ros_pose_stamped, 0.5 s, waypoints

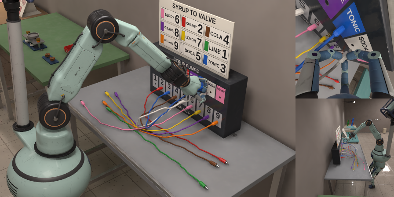R 624 -171 210, 73 -4 -68, 29 -88 37, 13, tips 0 -16 132, 12 6 132, -13 8 133. Base. Camera -477 -1204 1101, 52 68 -52, 79 -61 0
pose: {position: {x: 0.6239, y: -0.1709, z: 0.2097}, orientation: {x: 0.891, y: 0.214, z: 0.384, w: 0.117}}
gripper: {position: 0.0135}
thumb: {thumb_x: 0.0000, thumb_y: -0.0155, thumb_z: 0.1320}
index: {index_x: 0.0116, index_y: 0.0065, index_z: 0.1317}
middle: {middle_x: -0.0132, middle_y: 0.0078, middle_z: 0.1326}
base: {forward: 0.0000, left: 0.0000, turn_left: 0.000}

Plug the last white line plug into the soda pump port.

pose: {position: {x: 0.6318, y: -0.1714, z: 0.2077}, orientation: {x: 0.883, y: 0.233, z: 0.392, w: 0.109}}
gripper: {position: 0.0002}
thumb: {thumb_x: 0.0000, thumb_y: -0.0076, thumb_z: 0.1262}
index: {index_x: 0.0116, index_y: 0.0066, index_z: 0.1322}
middle: {middle_x: -0.0043, middle_y: -0.0023, middle_z: 0.1237}
